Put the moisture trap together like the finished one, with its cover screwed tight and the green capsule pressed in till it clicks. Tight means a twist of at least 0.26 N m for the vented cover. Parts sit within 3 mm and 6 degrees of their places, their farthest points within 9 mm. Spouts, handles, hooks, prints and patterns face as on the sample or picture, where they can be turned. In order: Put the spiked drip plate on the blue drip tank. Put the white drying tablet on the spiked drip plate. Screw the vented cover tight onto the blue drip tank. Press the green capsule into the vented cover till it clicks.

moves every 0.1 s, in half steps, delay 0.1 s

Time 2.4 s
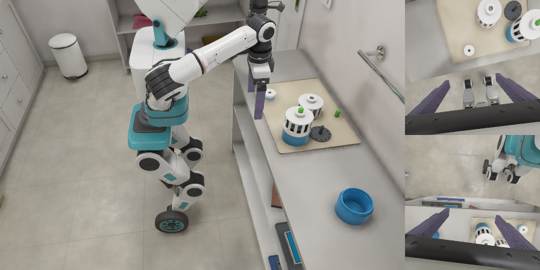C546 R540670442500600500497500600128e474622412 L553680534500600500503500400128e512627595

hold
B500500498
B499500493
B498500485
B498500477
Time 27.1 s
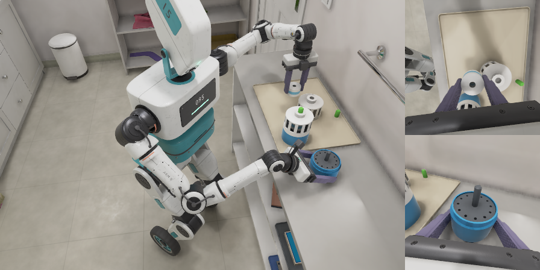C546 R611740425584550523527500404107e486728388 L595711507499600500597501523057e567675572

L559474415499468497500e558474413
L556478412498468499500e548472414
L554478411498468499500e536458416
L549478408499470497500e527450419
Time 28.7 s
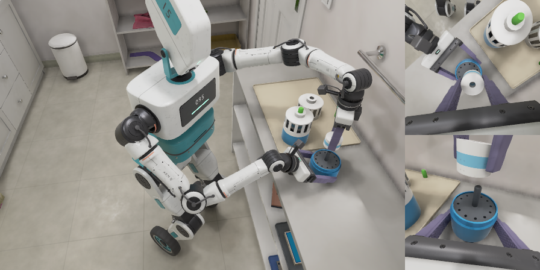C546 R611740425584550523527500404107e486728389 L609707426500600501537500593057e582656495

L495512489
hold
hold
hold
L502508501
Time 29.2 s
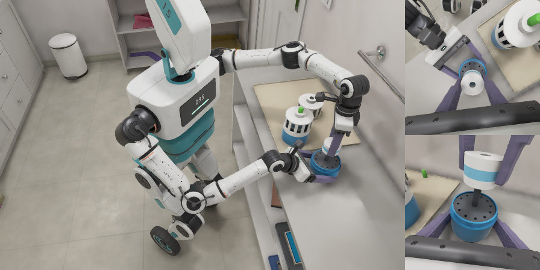C546 R611740425584550523527500404107e486728388 L608710424500600500532500595057e582657493

L502520501501500503500
L502530501
L500536500
L500544500
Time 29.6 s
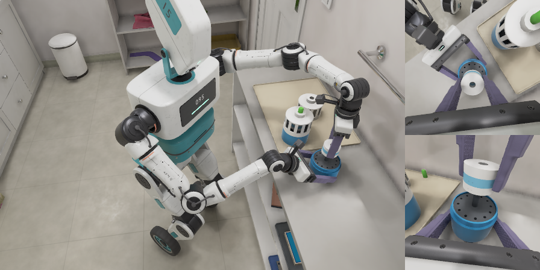C546 R611740425584549523527500404107e486728388 L609715424499600500532500595057e583660494

L500548500
L502538501
L502524501
L500510500
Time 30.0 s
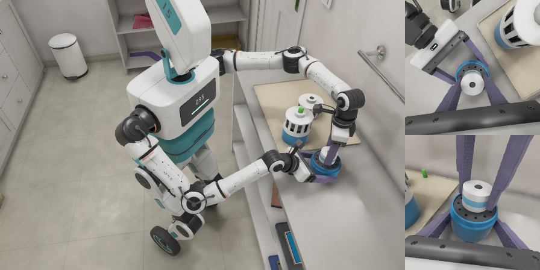C546 R611740425584549523527500404107e486728388 L609723424499600500532500595057e584664495

hold
hold
L500502500500500500528
hold
hold
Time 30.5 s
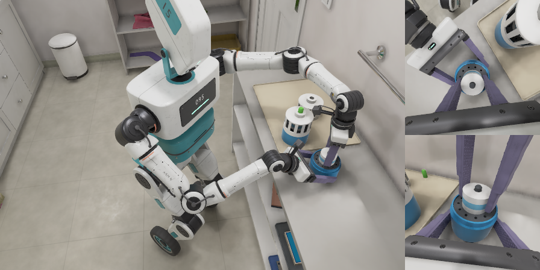C546 R611740425584549523527500404107e486728388 L609724424499600500532500595057e584664495

L500502500
hold
hold
L500498500500498500500
L500488500500492500500
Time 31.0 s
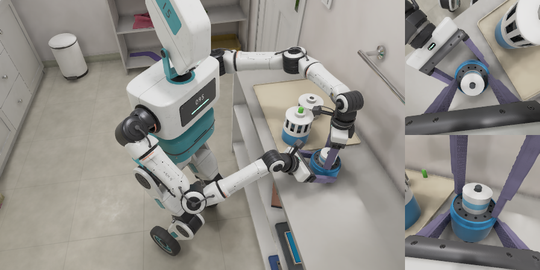C546 R611740425584550523527500404107e486728388 L609724424499600500532500595085e584664495

L499472504500486500500
L500450517500476500500
L500434534500466500483
L499436558500462500500
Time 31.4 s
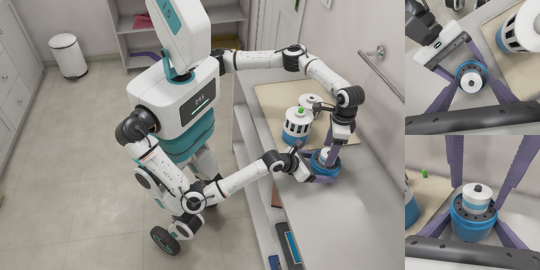C546 R611740425584550524527500404107e486728388 L608718426499600500521500598085e584661496

L497450578502464501500
L497468593502464501500e508484591
L498482598502464501500e504490596
L497490600502464501500
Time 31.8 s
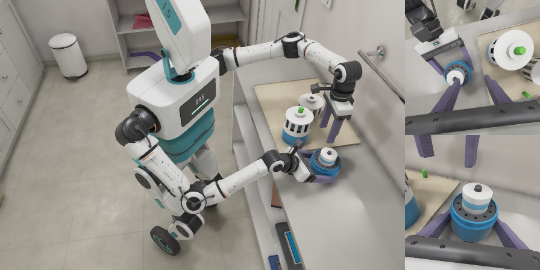C546 R611740425584549524527500404107e486728388 L608707444500600500490500599068e586656517

L497492600502462501500
L497492600502462501500
L497492600501464503500
L497492600501464503500
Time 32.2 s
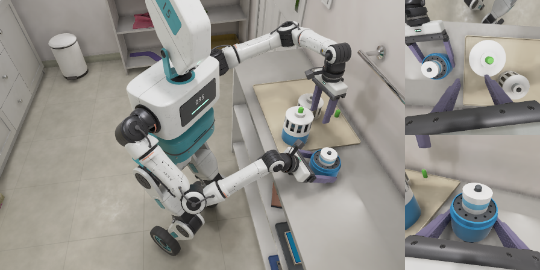C546 R611740425584550524527500404107e486728388 L607705464500600500465500594068e585657533

L497494600502464501500
L498494598502464501500
L500498598502464501500
L510512594502464501500
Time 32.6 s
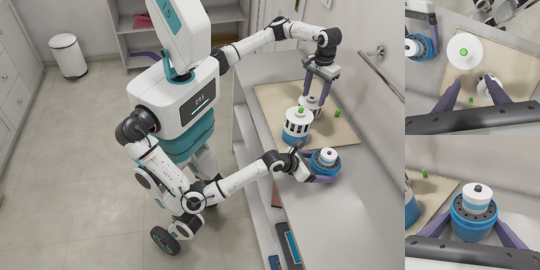C546 R611740425584550523527500404107e486728388 L606703488500600499438500578068e578663555

L520528587502464501500
L532546566502462501500
L540556545501464498500
L533546523501472498500
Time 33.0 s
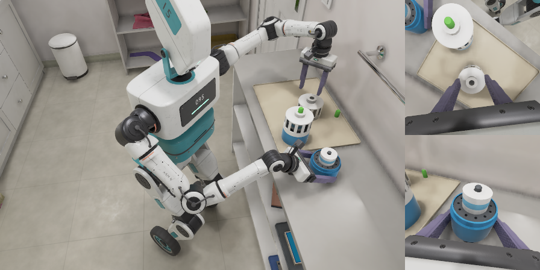C546 R611740425584550523527500404107e486728388 L610709504499600499421500561068e573668564

L522530510500480500500
L510514502
hold
L501500498501500498500
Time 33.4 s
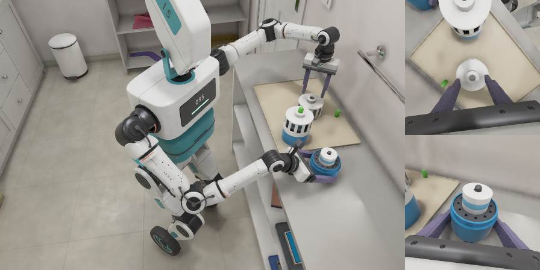C546 R611740425584549524527500404107e486728388 L615716507500600499412500548068e572670566

hold
hold
L500508500
L498516499502500501500
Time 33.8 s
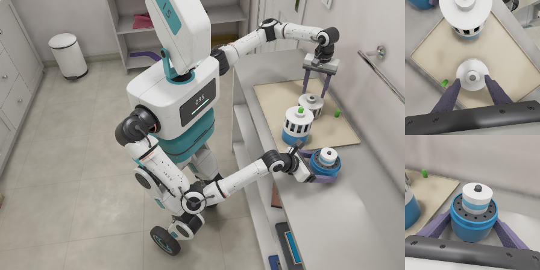C546 R611740425584549523527500404107e486728388 L615716507500600500412501548068e572670566

L500528500
L500534500
L500528500
L500516500500500500467
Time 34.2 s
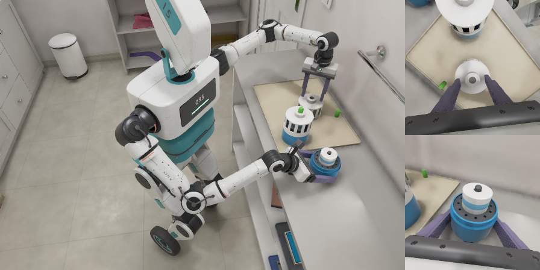C546 R611740425584550523527500404107e485728388 L615722507500600500412500548068e572671566

L500510500
hold
L501502498
hold
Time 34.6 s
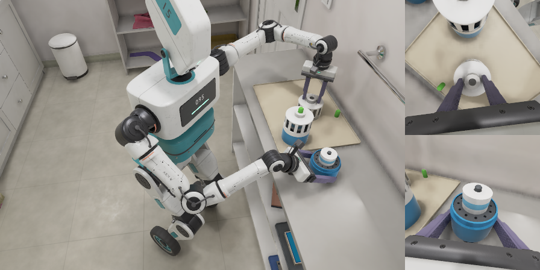C546 R611740425584549524527500404107e486728388 L615724507500600501412500548042e572672566

hold
hold
hold
hold
L500488500498498499500
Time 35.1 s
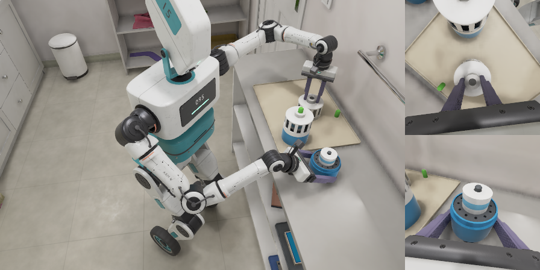C546 R611740425584550523527500404107e486728388 L615724507500600501412499548042e572672566

L501470498498494499500
L500442493500490500500e506476487
L501420484502488501500
L505408472502488501500
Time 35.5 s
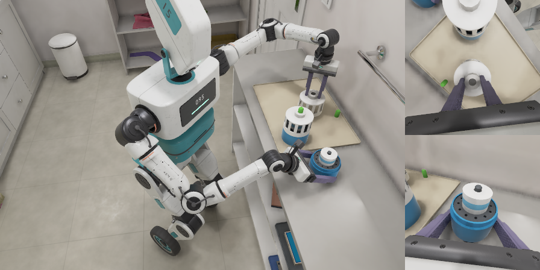C546 R611740425584549524527500404107e486728388 L615715506500600500410500543042e573669565

L507408459500486500500
L508416440500486500500
L508426425500488500500e521438427
L512442413500488500500e510422422
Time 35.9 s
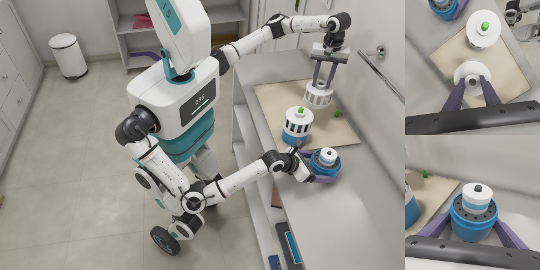C546 R611740425584550523527500404107e486728388 L616696495499600500406499533042e578660554

L513452407500486500500e504426417
L513464400498486499500e505444409
L513472397499488497500e504462403
L508480396501488498500e501474396
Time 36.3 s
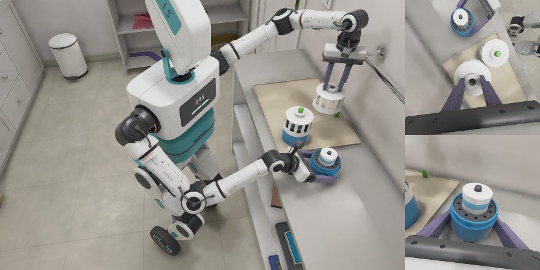C546 R611740425584550523527500404107e486728388 L619686474499600500403499524042e580645535

L505482394498488499500e498480394
L499488392498486499500
L491496394498486499500
L481508397498488499500
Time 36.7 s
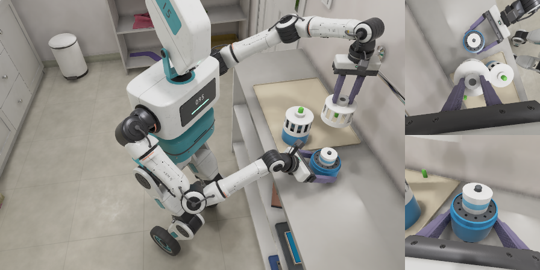C546 R611740425584550523527500404107e486728388 L619682451499600500401499514042e579641511

L470518403500488500500
L460536414500486500500
L459556425498486499500
L469572447498488499500
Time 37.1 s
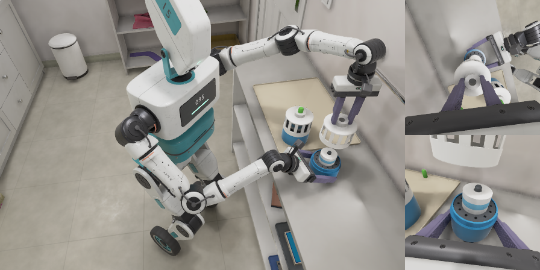C546 R611740425584550523527500404107e486728388 L611690429500600501400500503042e576643492

L480576466500488500500
L490562483499490502500
L496538495499494502500
L500516500500496500500
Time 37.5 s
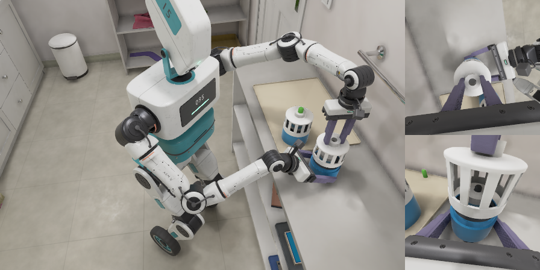C546 R611740425584550523527500404107e486728388 L608703424500600500400500496042e578648492

hold
hold
L502500501
hold
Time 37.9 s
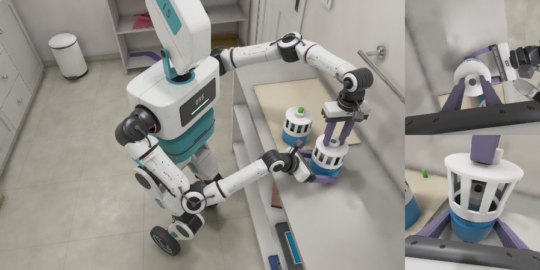C546 R611740425584550523527500404107e486728388 L608704424500600500400500495042e578648492

hold
L500508500
L500514500
L500520500
L500522500
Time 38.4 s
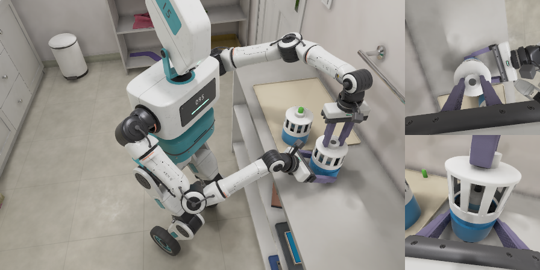C546 R611740425584550523527500404107e486728388 L608706424500600500400500495042e579649492

L502520501
L502514501
L500510500
hold
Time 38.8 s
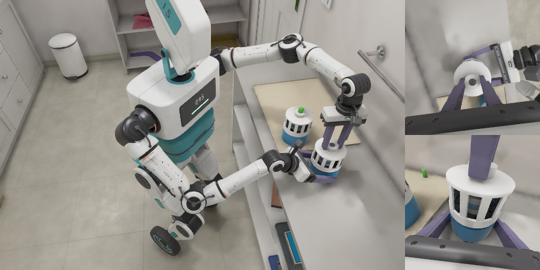C546 R611740425584550523527500404107e486728388 L608709424500600500400500495042e579650493

hold
L500510500500524500500
L500510500500550500500
L500510500500576500500
L500510500500594500500
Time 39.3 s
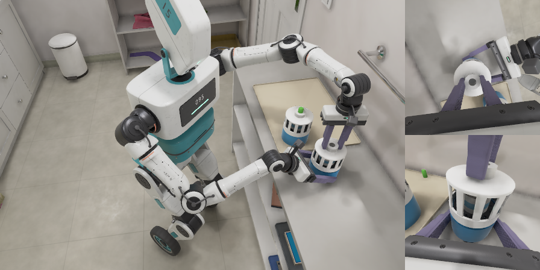C546 R611740425584550523527500404107e486728388 L608709424500600500401500512042e580651493

L500510500500602500500
L500508500500602500500
L500508500500602500500
L500508500500604500500
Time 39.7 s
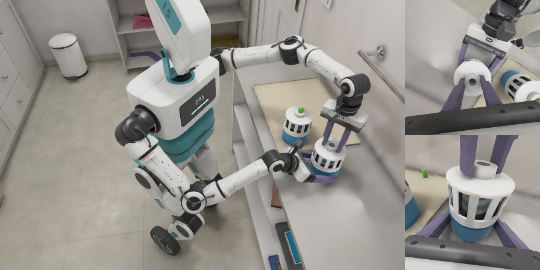C546 R611740425584550523527500404107e486728388 L608709424500600500441500581042e580653493

L500508500500604500500e502504504
L500508500500604500500e502502504
L500508500500602500500
L500508500500602500500
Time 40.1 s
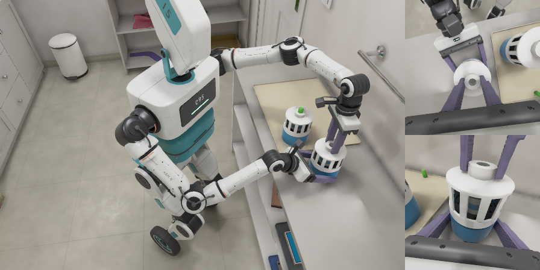C546 R611740425584550523527500404107e486728388 L608709424501600500505500600042e581653493

L500508500500604500500
L502508501500604500500
L502506501500604500500
L502506501500602500500
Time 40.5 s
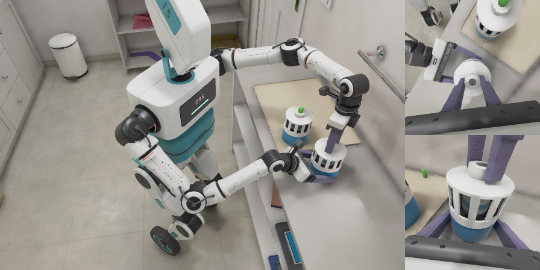C546 R611740425584550523527500404107e486728389 L608709424501600500579500561042e581655494

L502506501500602500500
L502506501500604500500
L502506501500604500500
L502506501500602500500
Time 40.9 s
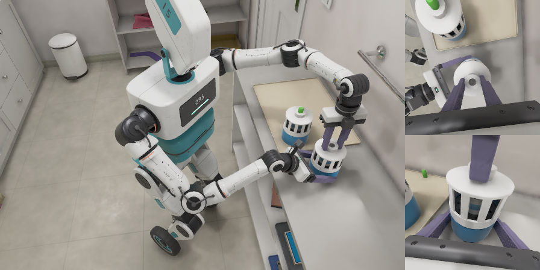C546 R611740425584550523527500404107e486728389 L608709424500600499600500499042e582656494

L502506501500602500500
L502506501500602500500
L502504501500604500500
L502504501500604500500
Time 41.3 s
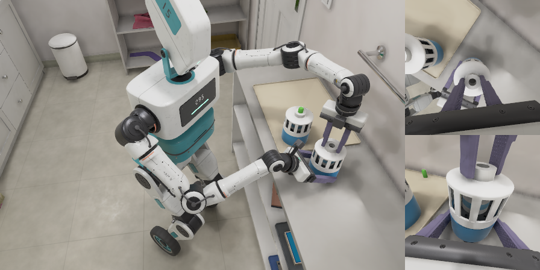C546 R611740425584550523527500404107e486728389 L608710424500600499571500430042e582658493

L502504501500602500500
L501504498500602500500
L501504498500602500500e498498496
L500504500500604500500
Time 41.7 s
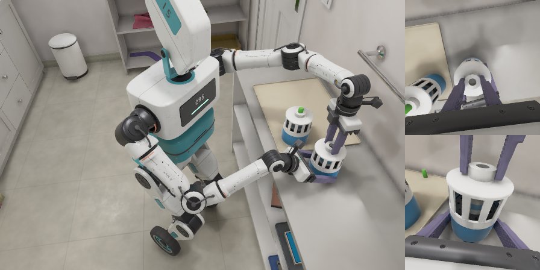C546 R611740425584550523527500404107e486728388 L608710424499600500493500400042e582658492

L500504500500604500500
L500504500500600500500
L501502498500582500500
L501502498500562500500
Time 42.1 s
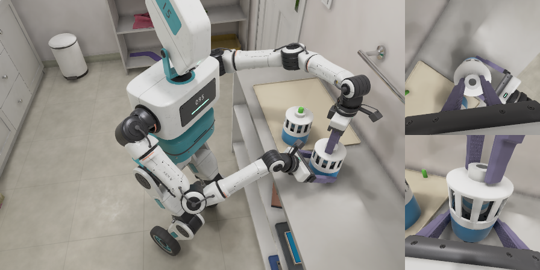C546 R611740425584549523527500404107e486728388 L608710424499600501427500431042e582659492

L500502500500534500500
L500502500500512500500
hold
hold
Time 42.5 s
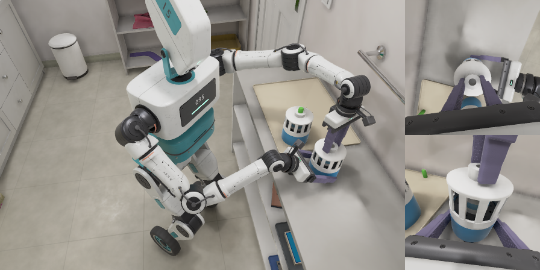C546 R611740425584549523527500404107e486728388 L608710424500600501414500449042e582659492

L501502498500500500514
hold
hold
hold
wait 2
